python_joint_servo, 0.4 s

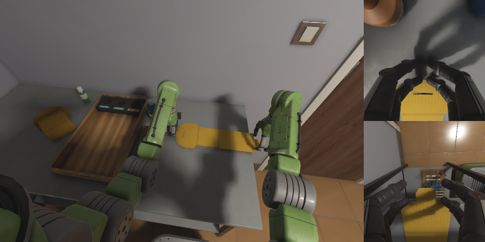R joints 10 11 60 34 132 131 -57, 584 -291 19, 1 0 -100, -100 2 -1, 60, tips 18 -38 147, 18 38 147, -18 38 147, -18 -38 147. L joints -8 25 22 68 63 -152 -110, 590 130 15, 1 0 -100, 100 -2 1, 7, tips 18 12 147, 18 -11 147, -18 -10 147, -18 12 147. Torso joints 627. Base. Camera 111 10 670, 64 9 -76, 14 -99 0
right.servo_j([0.182, 0.192, 1.048, 0.593, 2.304, 2.290, -1.001])
right.gripper.move(0.060)
right.move_thumb(0.018, -0.038, 0.147)
right.move_index(0.018, 0.038, 0.147)
right.move_middle(-0.018, 0.038, 0.147)
right.move_ring(-0.018, -0.038, 0.147)
left.servo_j([-0.132, 0.435, 0.382, 1.190, 1.107, -2.653, -1.920])
left.gripper.move(0.007)
left.move_thumb(0.018, 0.012, 0.147)
left.move_index(0.018, -0.011, 0.147)
left.move_middle(-0.018, -0.010, 0.147)
left.move_ring(-0.018, 0.012, 0.147)
torso.move(0.627)
base.move(0.000, 0.000, 0.000)

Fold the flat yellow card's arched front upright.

right.servo_j([0.103, -0.027, 1.203, 0.698, 2.243, 2.385, -0.985])
left.servo_j([-0.052, 0.231, 0.560, 1.254, 1.251, -2.812, -1.856])
left.move_thumb(0.019, 0.011, 0.147)
left.move_index(0.018, -0.010, 0.147)
left.move_middle(-0.018, -0.011, 0.147)
left.move_ring(-0.018, 0.011, 0.147)
